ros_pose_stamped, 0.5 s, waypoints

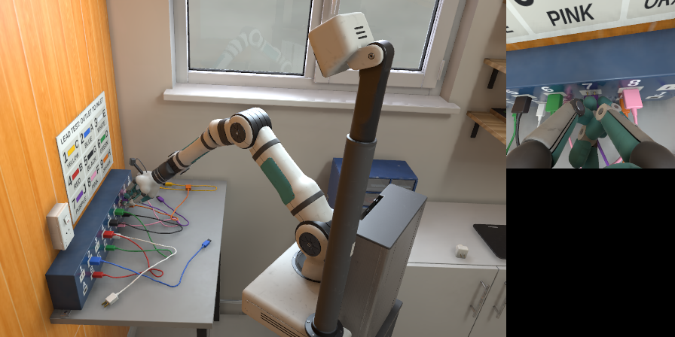R 812 83 105, 58 54 -61, -11 -69 -72, 19, tips 0 24 108, -23 9 80, 13 13 146, 6 -9 126, -17 -2 145. Base. Camera -285 824 944, 51 -71 -48, -80 -60 5
pose: {position: {x: 0.8123, y: 0.0826, z: 0.1054}, orientation: {x: -0.880, y: 0.168, z: -0.263, w: 0.358}}
gripper: {position: 0.0195}
thumb: {thumb_x: 0.0000, thumb_y: 0.0240, thumb_z: 0.1076}
index: {index_x: -0.0225, index_y: 0.0090, index_z: 0.0797}
middle: {middle_x: 0.0125, middle_y: 0.0134, middle_z: 0.1460}
ring: {ring_x: 0.0056, ring_y: -0.0092, ring_z: 0.1256}
little: {little_x: -0.0174, little_y: -0.0024, little_z: 0.1449}
base: {forward: 0.0000, left: 0.0000, turn_left: 0.000}

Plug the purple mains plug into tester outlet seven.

pose: {position: {x: 0.8170, y: 0.0871, z: 0.1051}, orientation: {x: -0.879, y: 0.167, z: -0.265, w: 0.360}}
gripper: {position: 0.0362}
thumb: {thumb_x: 0.0000, thumb_y: 0.0283, thumb_z: 0.1002}
index: {index_x: -0.0195, index_y: 0.0069, index_z: 0.0936}
middle: {middle_x: 0.0208, middle_y: 0.0236, middle_z: 0.1446}
ring: {ring_x: 0.0126, ring_y: -0.0155, ring_z: 0.1145}
little: {little_x: -0.0290, little_y: -0.0075, little_z: 0.1431}
base: {forward: 0.0003, left: 0.0002, turn_left: 0.001}
